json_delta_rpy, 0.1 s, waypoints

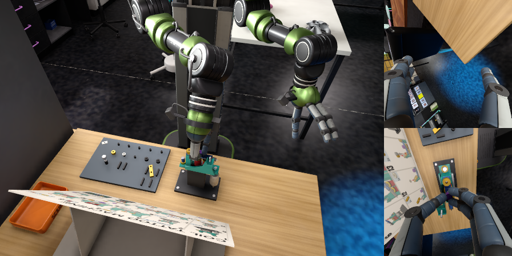R 546 105 1021, -5 1 -100, -99 11 5, 1, tips 0 -11 144, 12 9 146, -12 7 146. L 413 404 1008, 61 33 -72, -63 -34 -69, 126, tips 0 75 145, 12 -74 147, -12 -74 147. Base. Camera 952 165 1533, -68 -13 -72, -20 98 1

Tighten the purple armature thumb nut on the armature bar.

{"right": {"position": {"x": -0.3, "y": -0.7, "z": 0.1}, "rotation": {"roll": 0.0, "pitch": -0.1, "yaw": -42.8}, "grip": 0.00, "thumb": {"thumb_x": 0.0, "thumb_y": 8.6, "thumb_z": -3.6}, "index": {"index_x": 0.0, "index_y": -6.6, "index_z": -2.5}, "middle": {"middle_x": 0.0, "middle_y": -7.1, "middle_z": -3.0}}, "left": {"position": {"x": 0.1, "y": 0.3, "z": -0.2}, "rotation": {"roll": 0.1, "pitch": 0.2, "yaw": -0.2}, "index": {"index_x": 0.0, "index_y": -0.1, "index_z": 0.0}, "middle": {"middle_x": 0.0, "middle_y": -0.1, "middle_z": 0.0}}, "base": {"forward": 0.0, "left": -0.3, "turn_left": 0.0}}
